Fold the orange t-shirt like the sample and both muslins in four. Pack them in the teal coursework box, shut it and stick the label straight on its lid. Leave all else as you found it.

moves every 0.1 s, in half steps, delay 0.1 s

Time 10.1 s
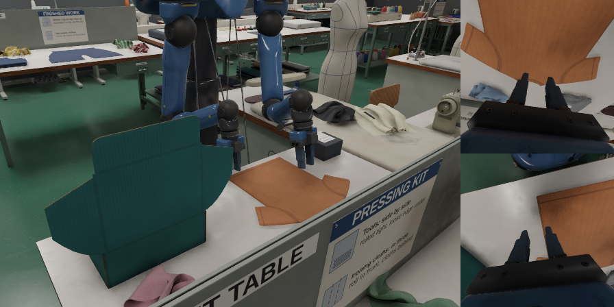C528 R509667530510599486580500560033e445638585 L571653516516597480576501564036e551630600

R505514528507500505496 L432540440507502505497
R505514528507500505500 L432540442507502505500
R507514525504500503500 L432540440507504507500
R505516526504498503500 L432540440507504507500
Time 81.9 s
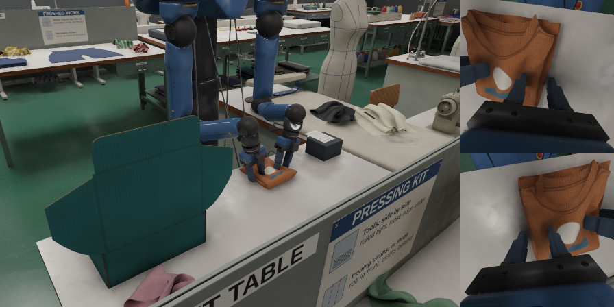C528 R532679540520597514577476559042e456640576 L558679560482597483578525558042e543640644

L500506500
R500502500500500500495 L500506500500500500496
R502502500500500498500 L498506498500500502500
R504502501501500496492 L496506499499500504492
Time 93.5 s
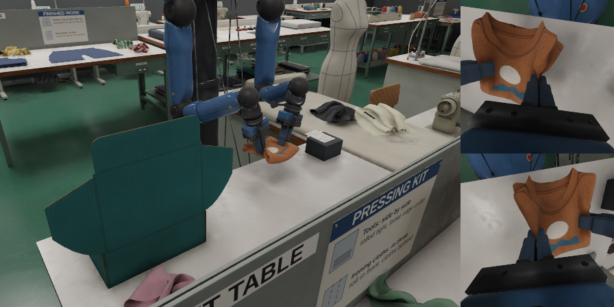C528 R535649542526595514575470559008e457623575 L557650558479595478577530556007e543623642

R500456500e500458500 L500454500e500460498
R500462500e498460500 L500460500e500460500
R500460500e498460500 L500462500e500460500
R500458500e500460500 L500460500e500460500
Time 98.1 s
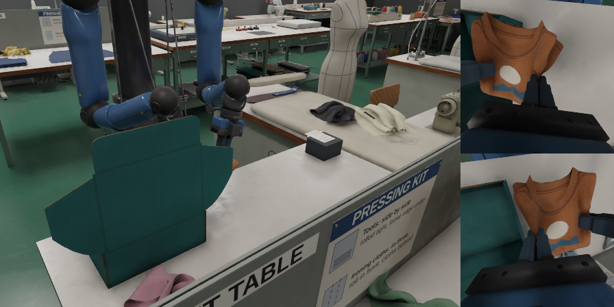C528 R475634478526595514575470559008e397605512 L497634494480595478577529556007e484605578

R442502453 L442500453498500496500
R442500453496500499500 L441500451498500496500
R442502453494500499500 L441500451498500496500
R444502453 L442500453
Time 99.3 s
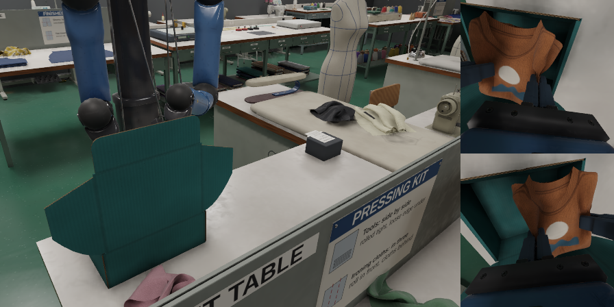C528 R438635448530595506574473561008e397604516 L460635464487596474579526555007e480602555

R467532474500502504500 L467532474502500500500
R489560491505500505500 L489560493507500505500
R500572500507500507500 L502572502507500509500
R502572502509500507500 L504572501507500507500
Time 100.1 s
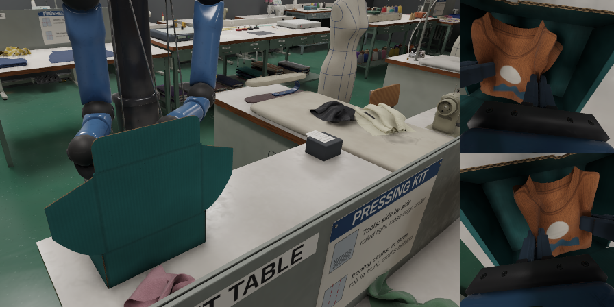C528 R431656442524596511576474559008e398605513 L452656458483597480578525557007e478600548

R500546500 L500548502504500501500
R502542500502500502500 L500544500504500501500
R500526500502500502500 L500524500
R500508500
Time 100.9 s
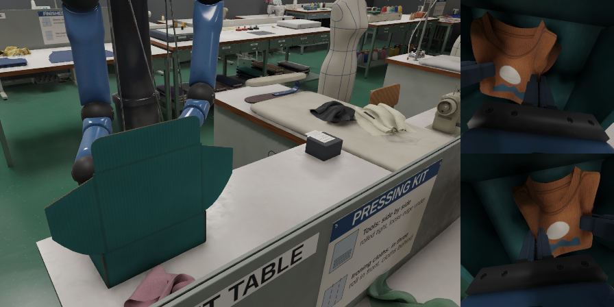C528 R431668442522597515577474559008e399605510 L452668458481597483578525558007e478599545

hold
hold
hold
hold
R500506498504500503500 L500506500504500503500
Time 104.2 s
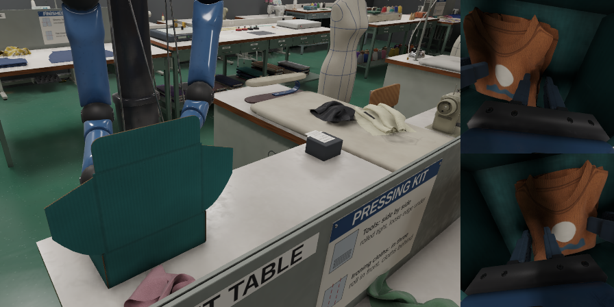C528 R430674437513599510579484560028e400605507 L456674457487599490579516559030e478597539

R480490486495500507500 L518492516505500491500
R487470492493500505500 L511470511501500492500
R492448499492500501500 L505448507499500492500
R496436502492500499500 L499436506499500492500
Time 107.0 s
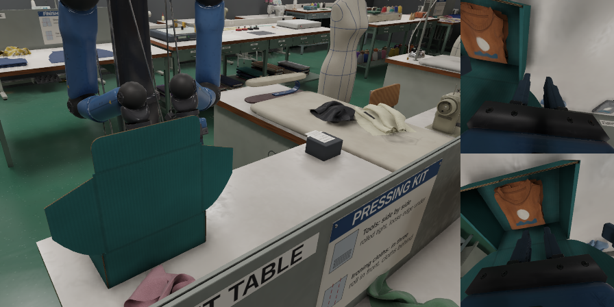C528 R448633461516596478580500560028e382602526 L479632482517596478580500560030e483604568

B500505500
B501515500
B502526499
B502535499
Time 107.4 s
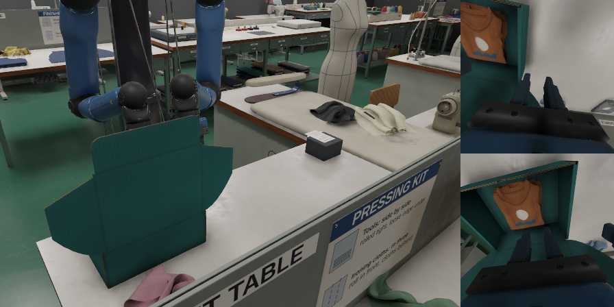C528 R449633462517596478580500560028e385602527 L480631483517596478580499561030e485604569

B503543499
B503549499
B504554498
B504556498
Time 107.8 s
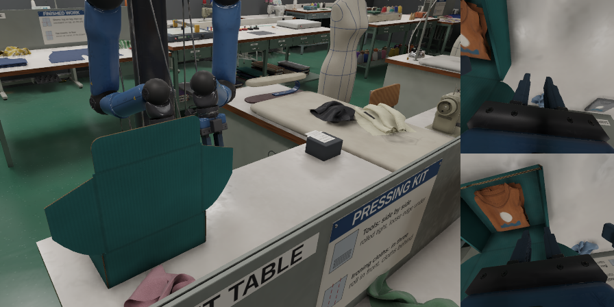C528 R464633473516596478580500560028e400602537 L496631493517596478580500560030e500604579

B504557498
B503556498
B503554499
B503549499
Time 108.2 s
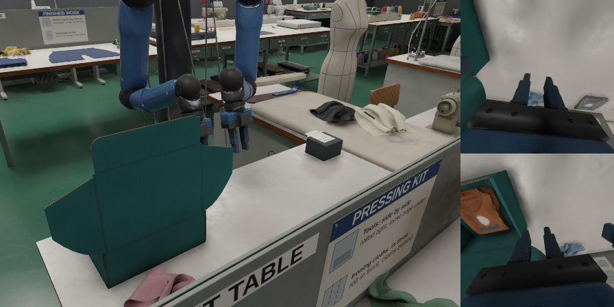C528 R485633486516596478580500559028e420602552 L517632507517596478580500560030e521604593

B503543499
B502535499
B502526499
B501516499
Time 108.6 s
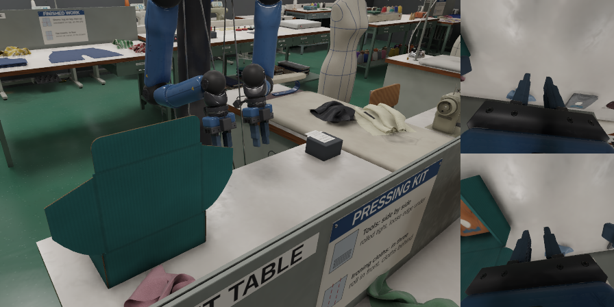C528 R502633498516596478581501559028e437602562 L533631518516596478580500559030e537604603

hold
R496500497
hold
hold
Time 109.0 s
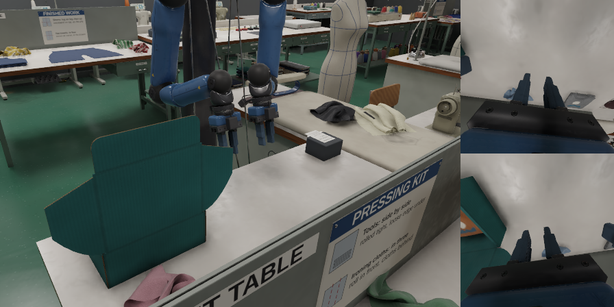C528 R505633500516596478581500559028e440602565 L536631520516596478580500559030e541604605

hold
hold
B500500500
hold
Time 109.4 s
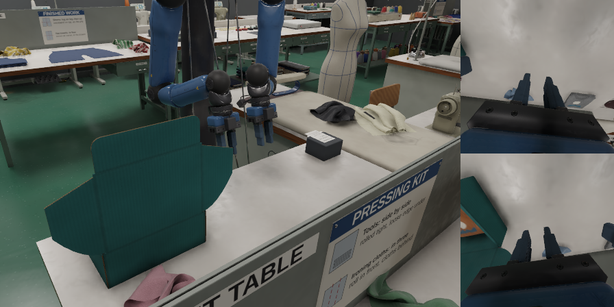C528 R504633499516596478581500559028e440602565 L536631519516596478580500559030e541604605

hold
hold
hold
R531502476 L531502474
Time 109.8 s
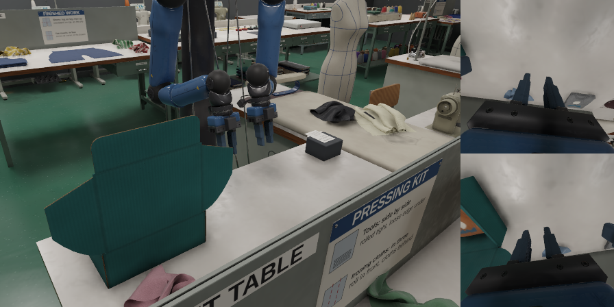C528 R504633499516596478581500559028e440602565 L535631519517596478580500559030e541604605

R562504452498500498500 L562506448498500498500
R573504440498498498500 L575510436
R573506438 L574510434498498498500
R571506441498498498500 L572508434
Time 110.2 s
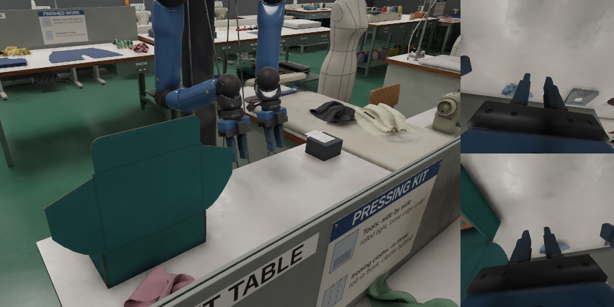C528 R514633491517596477580500559028e449604556 L546633511517596477580500559030e541603599

R570504445 L571506439
R568502445498500498500 L571504439498500498500
R567504443498500498500 L569506439
R562510436498500496500 L563512438498500498500
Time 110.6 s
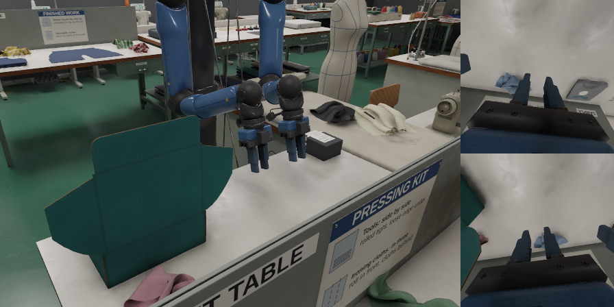C528 R530635478518595476580500560028e463604543 L562635496518596476580500560030e545600587

R556516429 L555518437496500499500
R549520425498500498500 L551520437
R549520425 L549518437498500498500
R549518425498500498500 L548518435498500496500
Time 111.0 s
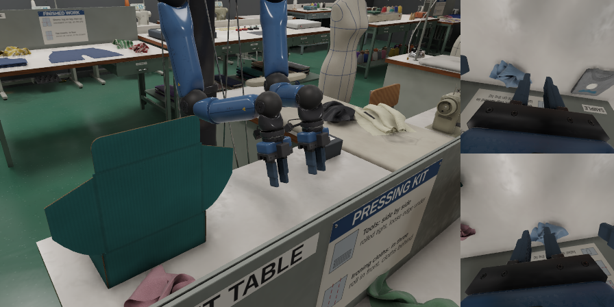C528 R543638463519595475580500560028e475601531 L575638482518595475580500560030e549596575

R549518425 L551518437
R549520425498500498500 L551518437498500498500
R549520425496500499500 L550520435
R547518428 L547520438498500498500
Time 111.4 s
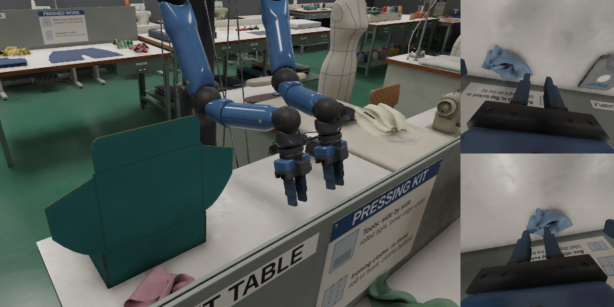C528 R554643446519595474580500560028e486593518 L586643468520595474580500560030e555587561

R546516432498500498500 L545516442
R529510456 L528510462
L508502487
R498500502
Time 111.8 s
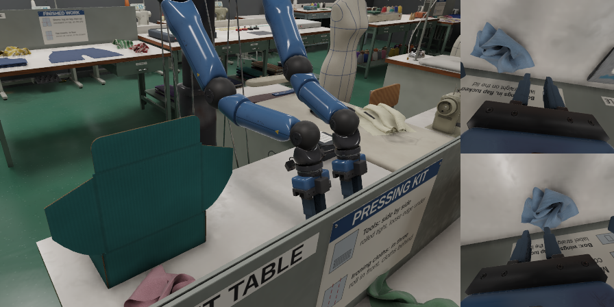C528 R563646432520594473580500560028e497583506 L595646456520594473580500560030e561573547

hold
L498496502498500500500
hold
R502502498
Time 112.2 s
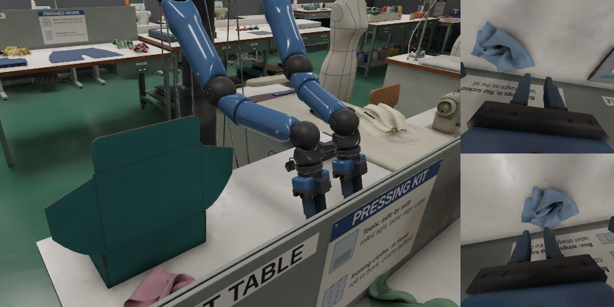C528 R563646433520594473580500560028e496583506 L595646457520594473580500560030e561573548

R501502496 L500502498
hold
hold
hold
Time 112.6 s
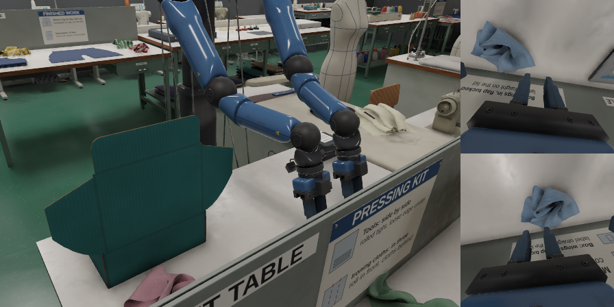C528 R563647432520594473580500560028e497583506 L595647456520594473580500560030e561573547

hold
hold
Re498508502 Le498510502
L500498500
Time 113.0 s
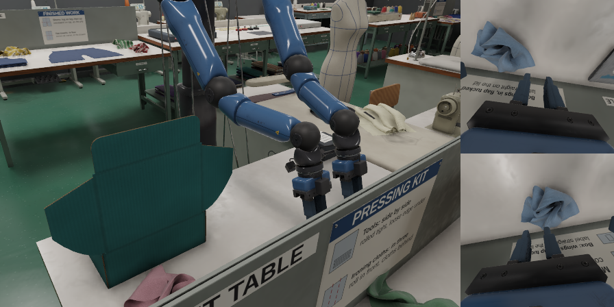C528 R563646432520594473580500560028e497583506 L595646457520594473580500560030e561573547

Re498518502 Le499522504
R500496500e498524502 Le499526504
Re498528502 Le499530504
Re498526500 Le499528504
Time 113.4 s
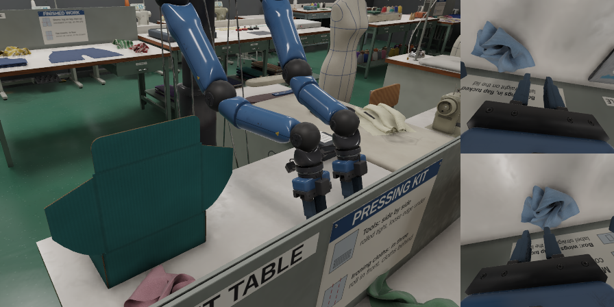C528 R563647432520594473580500560028e496586506 L595647457520594473580500560030e561578548

Re498528500 Le499532504
Re500532500 Le498534502
Re500534500 Le498536502
Re500536500 Le500538502
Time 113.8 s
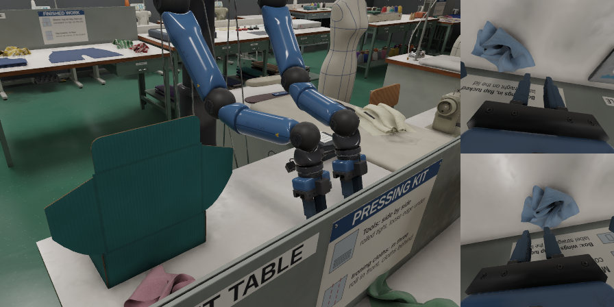C528 R563646432520594473580500560028e496592506 L595646456520594473580500560030e561585549

Re502536498 Le500538500
Re502536498 Le500538500
Re504536498 Le500538498
R500498500e503536496 L500498500e500538496
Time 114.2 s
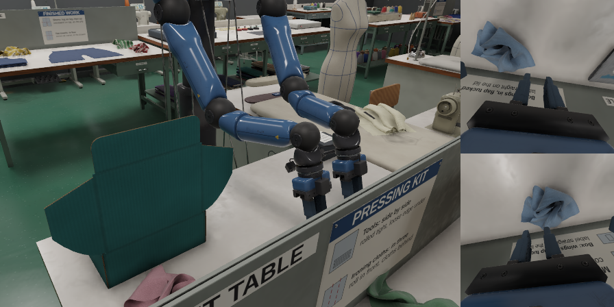C528 R563646432520594473580500560028e497600506 L595646457520594473580500560030e561593549

Re503536496 Le501536496
Re503534496 Le501536496
Re505534493 Le501534494
Re505534493 Le501534494
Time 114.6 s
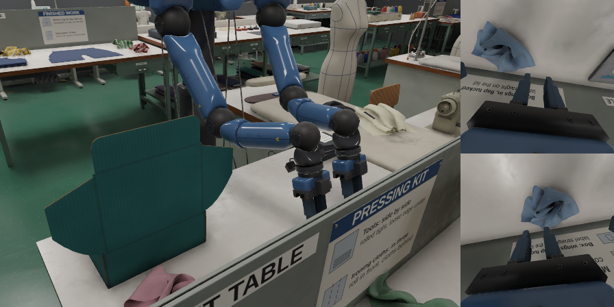C528 R563646432520594473580500560028e497608505 L595646457520594473580500560030e561602549

Re505534493 Le501532494
Re507532493 Le501532492
Re507532493 Le501532492
Re507532491 Le503532492
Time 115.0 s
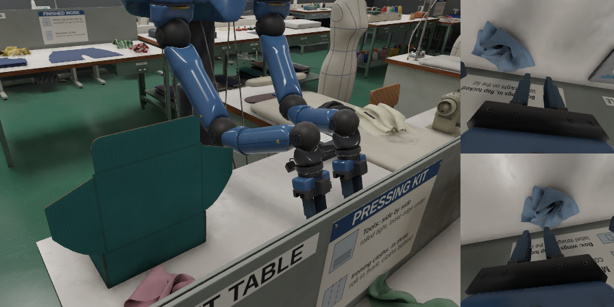C528 R563646432520594473580500560028e499616504 L595646457520594472580500560030e561609547

Re507532491 Le503530492
Re507530491 Le503528490
Re507528491 Le503528490
Re509528491 Le503528490
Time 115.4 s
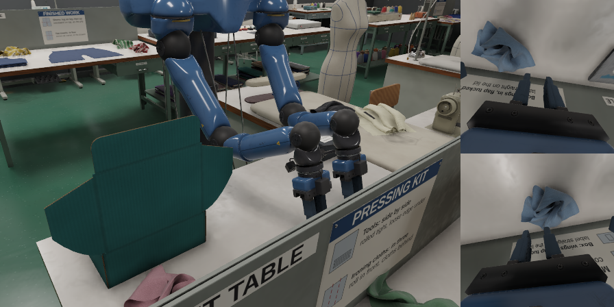C528 R563646432520594473580500560028e501622502 L595646457520594472580500560030e562616546

R500500500e507524491 L500500500e503524492
Re505520493 Le501518492
Re503516496 Le501514494
Re503512496 Le501512496
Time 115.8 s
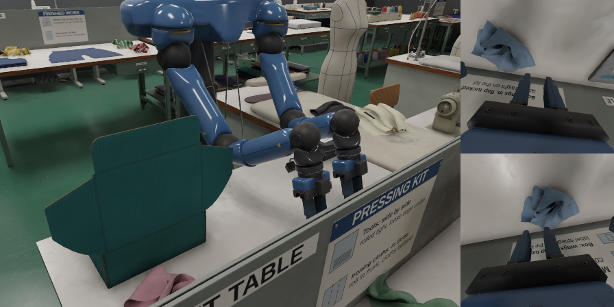C528 R563646432520594473580500560028e502628500 L595646456520594472580500560030e563621544

Re503510496 Le501510496
hold
R500502502e500506498 L500502500e500506498
hold
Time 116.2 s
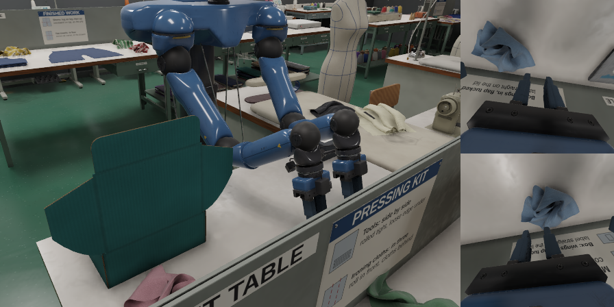C528 R563646432520594473580500560028e503630499 L595646457520594473580500560030e563624543

hold
hold
hold
R500506496497488506500 L501500510502506498500
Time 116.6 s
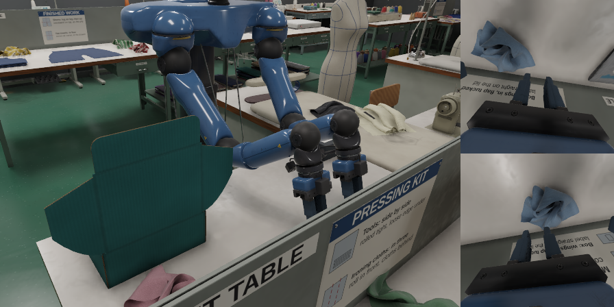C528 R563646432520594473580500560028e503630499 L595646456520594473580500560030e563624543

R499510492496476513500 L502502516501510496500
R499510490496472515500 L502502518501512496500
R499510490494472517500 L504500518503514496500
R499512490494472517500 L504502518503514494500
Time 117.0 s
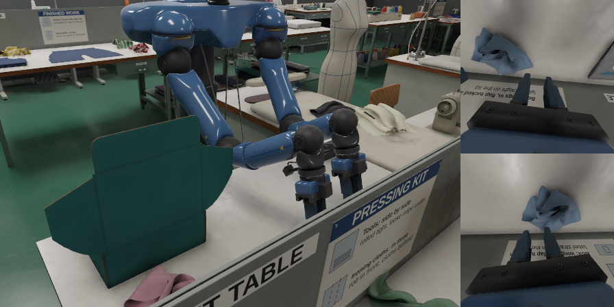C528 R563648430516595473568509573028e504629498 L596647460521594472584497554030e563626544

R499512490496472515500 L502502518501512494500
R499510490496472515500 L502502518501512496500
R499508490494472515500 L502502518503514496500
R499510490494472515500 L502500516503514496500
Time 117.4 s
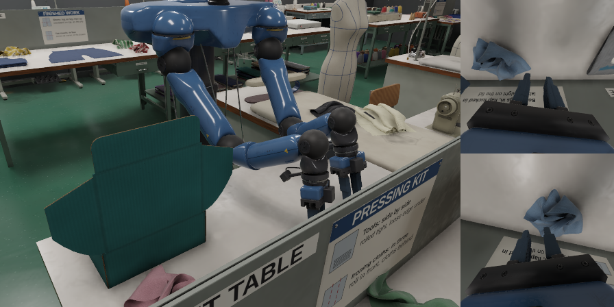C528 R563651428511596472549519585028e505627497 L596647463522593472589493545030e563630547

R499512490494472515500 L502500516501512496500
R499510488494472517500 L502502518501512496500
R499510488494472517500 L504502518503514494500
R501510490496474515500 L504502518503514494500
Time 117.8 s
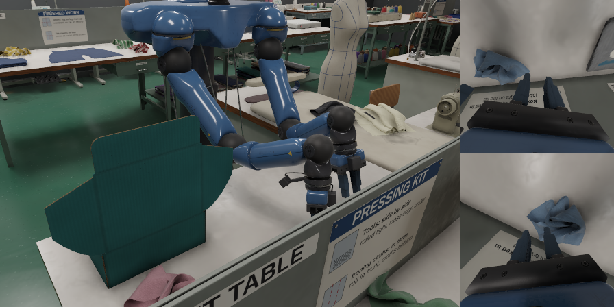C528 R563653426505595470527528592028e507625497 L597647467522593471593489536030e563632550

R501510490496474515500 L502500518501512496500
R499510490494472515500 L502500518501512496500
R497510488494472515500 L502502518503514496500
R496516486498472516500 L501502524503514496500
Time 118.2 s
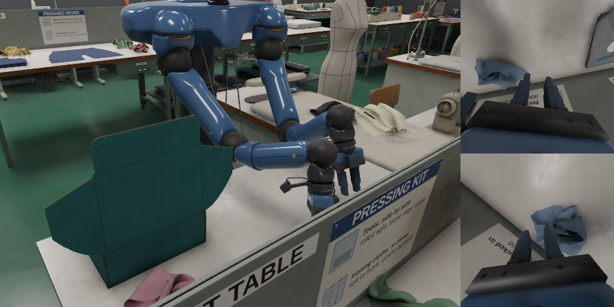C528 R563656423501594467504533594028e508624497 L598648471523593470595485526030e563635552

R494522485500472518500 L500502530503516494500
R494524485500472518500 L498502532503516494500
R494524485498472518500 L498502532503516494500
R492524485498472518500 L498502532503516494500
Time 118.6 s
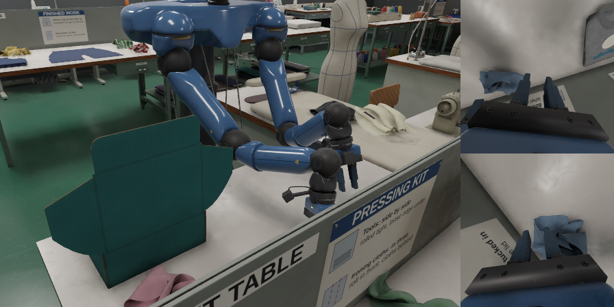C528 R562661420495594466479532592028e509621496 L598648477523592470597480514030e562639556

R494524485500472518500 L498502532503516494500
R494522483500474518500 L498502532503516494500
R494522485500474518500 L498502532503518494500
R494524485500472518500 L498502532503518492500
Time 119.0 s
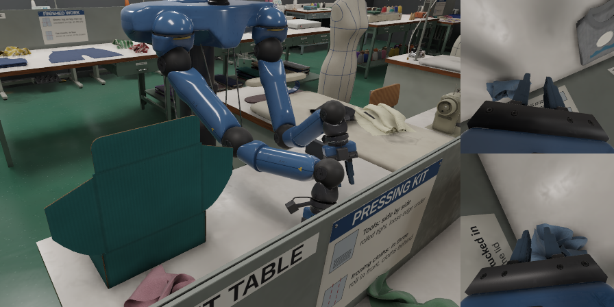C528 R560666416489593465456527586028e510618494 L597649484524592469597475501030e561643562

R494522485500474516500 L498502532503516494500
R495512491499484510500 L499500520
R498502496 L499500506
hold
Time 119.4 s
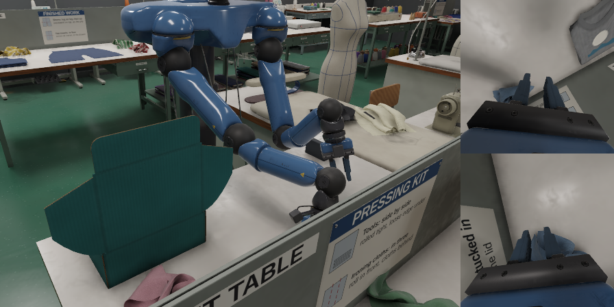C528 R559670413485592463441522578028e512615492 L597649490525591468595471491030e560646566

hold
hold
hold
R500498502
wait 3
R498508498503498496500
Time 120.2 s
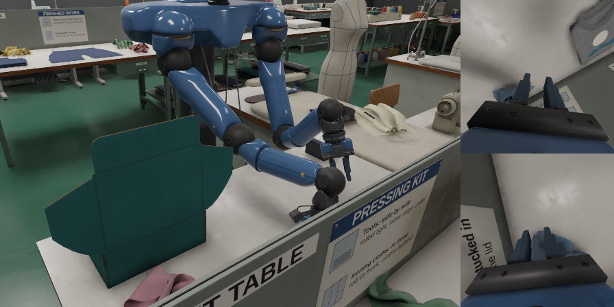C528 R559670414485592463441522578028e512615493 L597649490525591468595471492030e560646566

R496516497505498491497
R493522495507498491500
R498522496507498491500
R498520498
